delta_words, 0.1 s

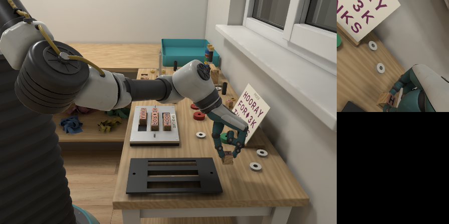R 167 403 542, 0 97 -26, 100 0 1, 8, tips 15 30 124, 16 62 125, 6 44 66, -10 41 58, -21 41 53. Base. Camera 473, 1 46 89, 100 -2 0

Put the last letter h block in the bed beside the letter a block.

R left 44 up 12 away 37 ccw 8 tipleft 2 close 8t501513496i502487496m500500498r500500499l500501499 B500500500
